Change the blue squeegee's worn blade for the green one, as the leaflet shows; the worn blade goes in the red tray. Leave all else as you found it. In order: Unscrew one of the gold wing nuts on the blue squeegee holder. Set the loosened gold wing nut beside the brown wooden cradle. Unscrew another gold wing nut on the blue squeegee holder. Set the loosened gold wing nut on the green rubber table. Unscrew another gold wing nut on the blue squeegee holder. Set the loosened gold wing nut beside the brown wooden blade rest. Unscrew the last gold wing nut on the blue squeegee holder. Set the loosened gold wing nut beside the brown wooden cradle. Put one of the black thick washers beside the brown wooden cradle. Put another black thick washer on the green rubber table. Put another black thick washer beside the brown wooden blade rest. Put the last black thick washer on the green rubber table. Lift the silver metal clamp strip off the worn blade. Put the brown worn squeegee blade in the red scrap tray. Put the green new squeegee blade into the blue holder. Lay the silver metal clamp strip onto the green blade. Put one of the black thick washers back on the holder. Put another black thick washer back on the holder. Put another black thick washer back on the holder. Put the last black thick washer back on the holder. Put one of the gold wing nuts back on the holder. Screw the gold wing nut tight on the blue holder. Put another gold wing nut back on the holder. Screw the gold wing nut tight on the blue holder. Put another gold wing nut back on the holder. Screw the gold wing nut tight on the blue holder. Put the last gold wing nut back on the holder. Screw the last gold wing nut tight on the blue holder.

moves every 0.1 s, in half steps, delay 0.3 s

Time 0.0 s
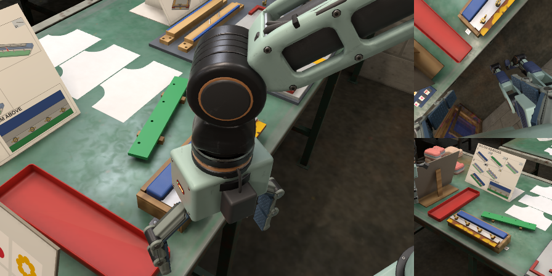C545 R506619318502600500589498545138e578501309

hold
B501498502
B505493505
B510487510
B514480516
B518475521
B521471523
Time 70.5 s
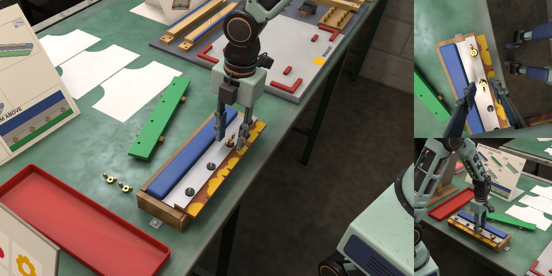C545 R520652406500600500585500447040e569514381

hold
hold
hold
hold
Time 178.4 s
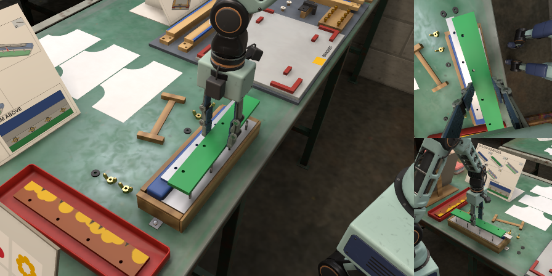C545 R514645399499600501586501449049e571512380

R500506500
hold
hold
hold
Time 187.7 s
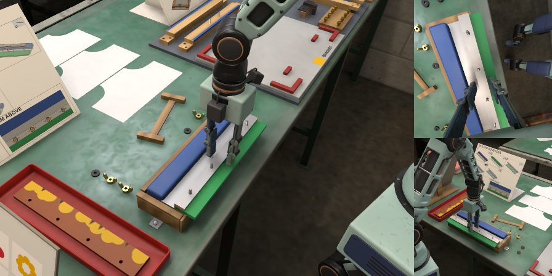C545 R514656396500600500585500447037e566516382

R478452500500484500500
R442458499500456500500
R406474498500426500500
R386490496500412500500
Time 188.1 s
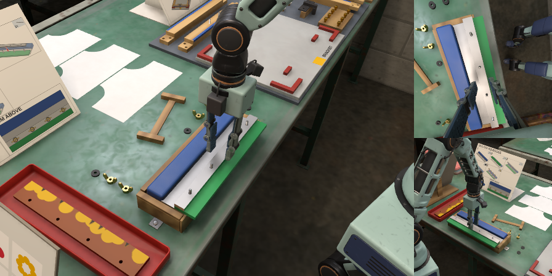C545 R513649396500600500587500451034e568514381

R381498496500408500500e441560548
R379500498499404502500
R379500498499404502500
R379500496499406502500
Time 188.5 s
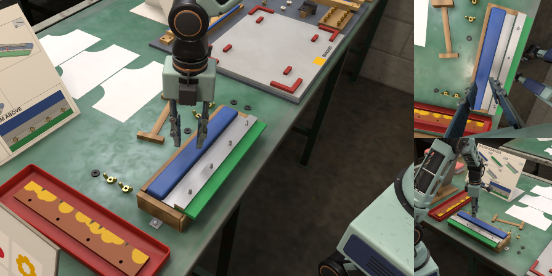C545 R492644396500600500600500504034e563519384

R379500496501406503500
R380508498500406504500
R385516498500410504500
R413548498501430503500
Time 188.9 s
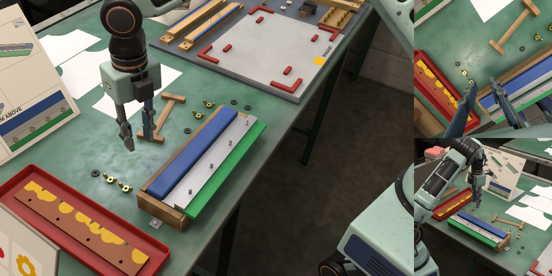C545 R466644395501600500572499569034e547536392

R443580497501456503500
R472584500501478503500
R489564502e490542505
R497538501
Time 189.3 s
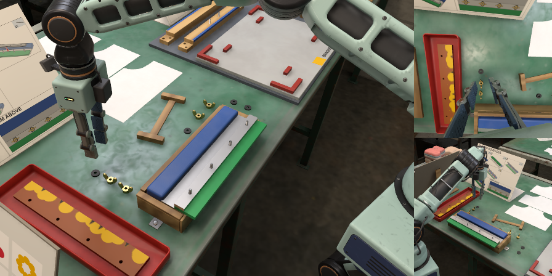C545 R445651394501600499522500598034e530558390

R500524500
R500512500
hold
hold
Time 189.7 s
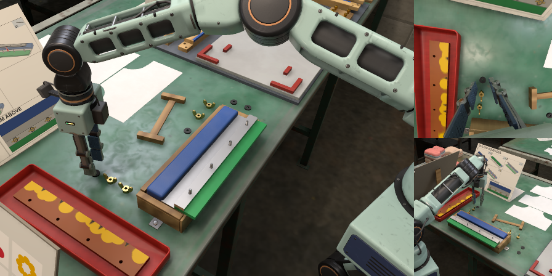C545 R442664394501600500516500599034e526569389

hold
R499506497
R499512497
R499520497
R500522500
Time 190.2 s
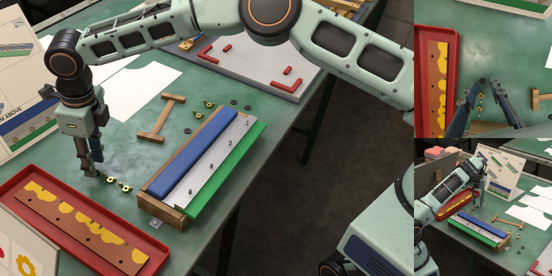C545 R442665394500600500516500599034e526569389

R500518500
R500510500
R500504500
hold
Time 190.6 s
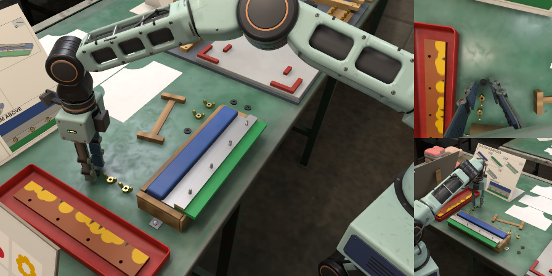C545 R442669394500600500516500599034e526571389

R500502500500500500466
hold
hold
hold
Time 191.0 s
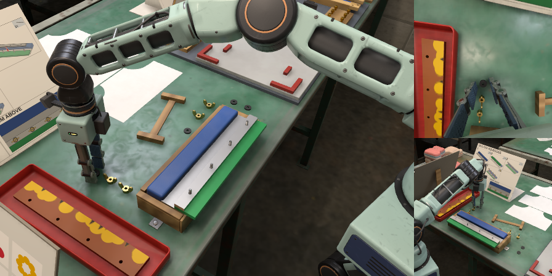C545 R442670394500600500516500599034e525572389

hold
hold
hold
hold
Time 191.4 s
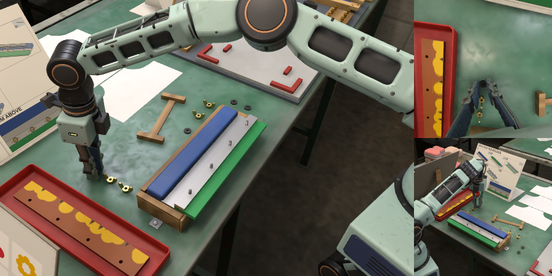C545 R442670394500600500516500599019e525572389

R500502500500500500515
hold
hold
hold
hold
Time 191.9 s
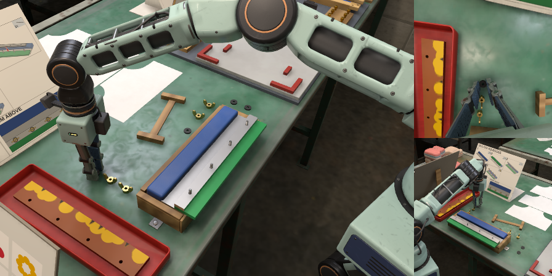C545 R442670394500600500516500599020e525572389

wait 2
R500506500
R500506500500500500490
R500506500500500500490
R500506500500500500490
R499506497498500499475
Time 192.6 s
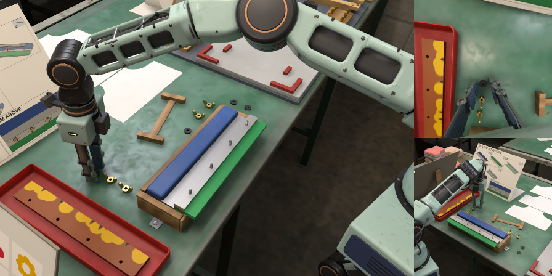C545 R442670394500600500516500599033e525572389

hold
hold
hold
hold
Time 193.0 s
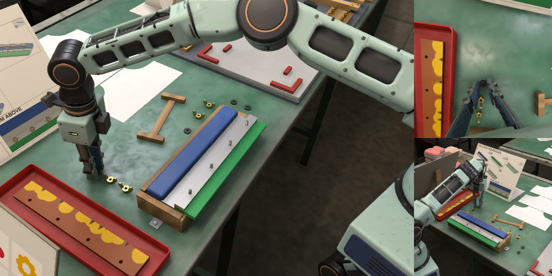C545 R442670394500600500517500599019e525572389

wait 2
R500500496
R500492496
R501470498
R502442501
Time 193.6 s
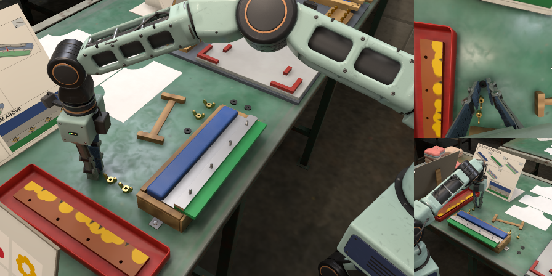C545 R442670394500600500517500599019e525572389

R508414497500498500500
R521400491500496500500
R554422476501488498500e550416520
R590456462501482498500
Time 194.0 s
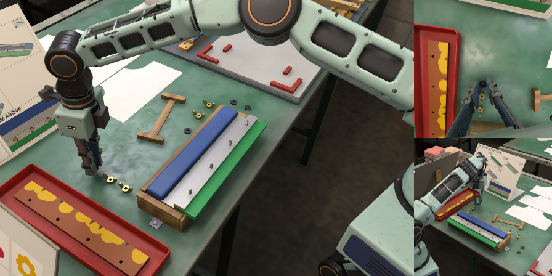C545 R442663394500600500516500599019e527568389

R608480454498478499500
R611492451498478499500
R614500450499476497500
R612502449499476497500
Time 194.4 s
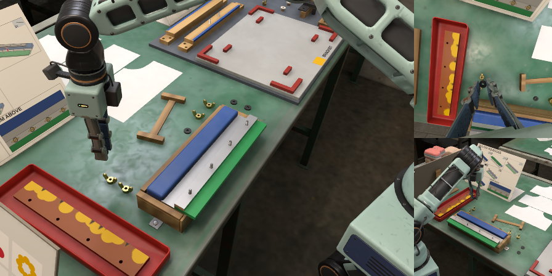C545 R454647389499600501508499600019e537549393

R610502451499478497500e561448498
R606504454499480497500
R583508464497484497500
R554510476497488497500
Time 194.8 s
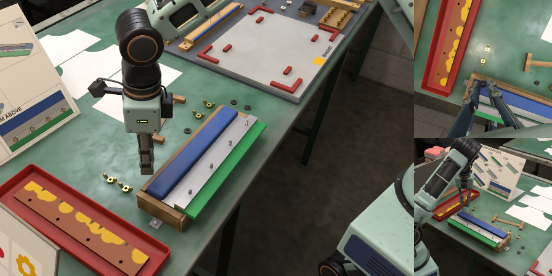C545 R478646378498600501491499600019e553531393

R526512489
R506510496
R498508499
hold
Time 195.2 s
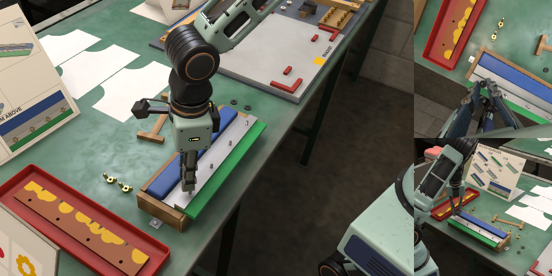C545 R497648370499600500478500598019e563523392

R500500500
hold
hold
R500502500
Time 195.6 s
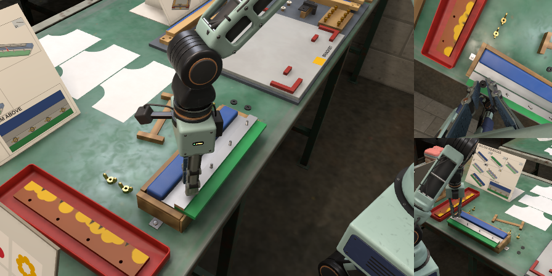C545 R497649370500600500478500597019e562524392

R500504500
R500506500
R500508500
R500510500
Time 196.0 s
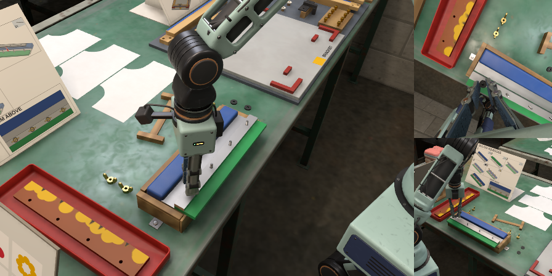C545 R497650370500600500478500597019e562524392

R500510500
R500510500
R500510500
R500510500
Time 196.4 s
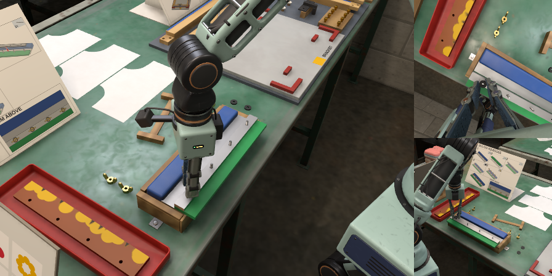C545 R497651370500600500478500597019e561525392

R500508500
R500504500
hold
hold
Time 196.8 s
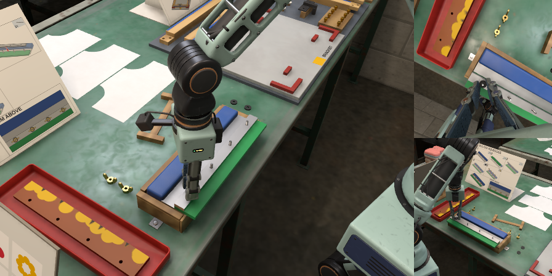C545 R497654370500600500478500597019e560526393

R500502500500500500515
hold
hold
hold
R500496500
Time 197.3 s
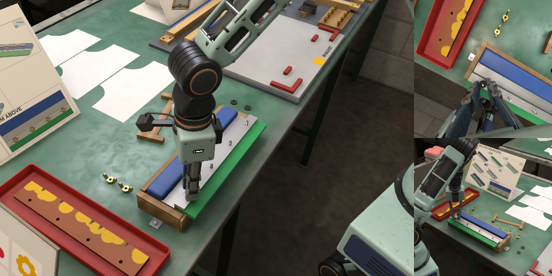C545 R497654370500600500478500597020e560526392

R500486500
R500470506500502500500
R498458521500508500500
R497460552500518500500
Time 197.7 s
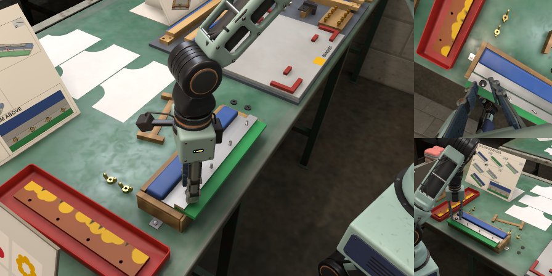C545 R497653370500600500478500597034e560526392

R497476589500532500500e529500524
R496490614500540500500e523512535
R494496624500544500500
R494500624500544500500
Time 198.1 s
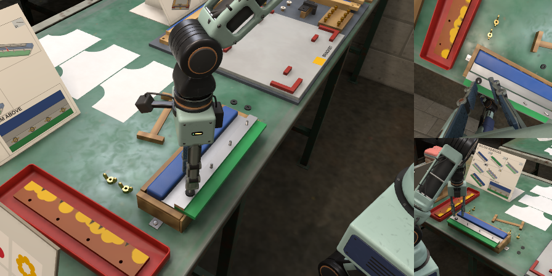C545 R497646375499600500484500599034e565522392

R492500624500544500500
R495504623501546498500
R495508623503546499500
R494530603502538501500e492544538
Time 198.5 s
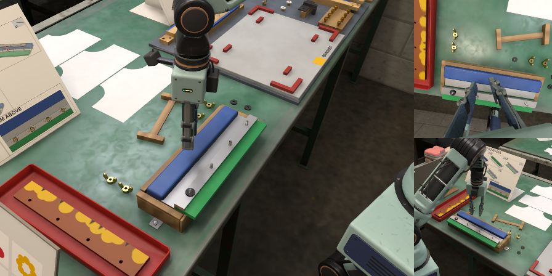C545 R496644401500600500516500599034e569526400

R498568572502524501500
R498586542502514501500
R497576514
R498550499
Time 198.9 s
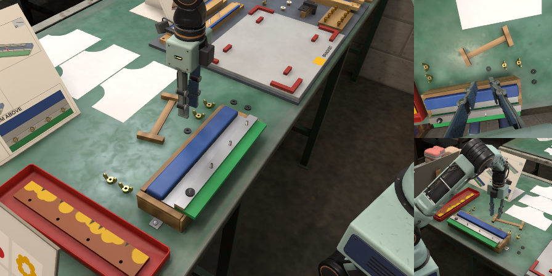C545 R495647427500600499548501588034e568534408

R500532496
R500518500
R500506500
hold
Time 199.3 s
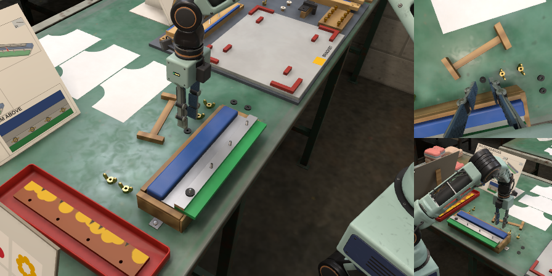C545 R494663433500600499553500585034e564543412

hold
hold
R501506498
R501514498
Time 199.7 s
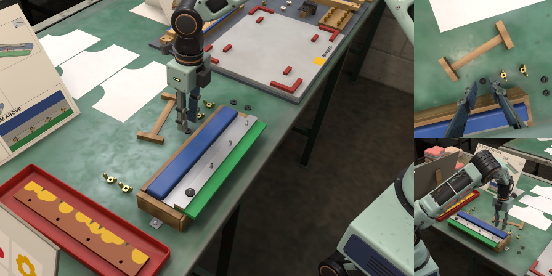C545 R494665433500600500553500585034e563544413

R501520498
R500522500
R500518500
R500510500
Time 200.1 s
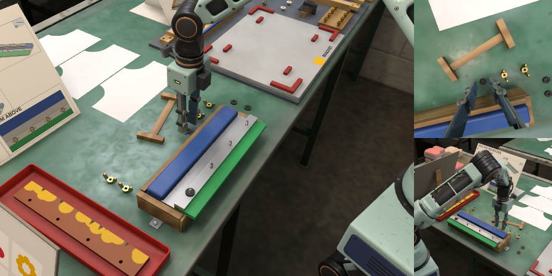C545 R495667432500600500553500585034e563544413

R500504500
hold
R500504500500500500466
hold
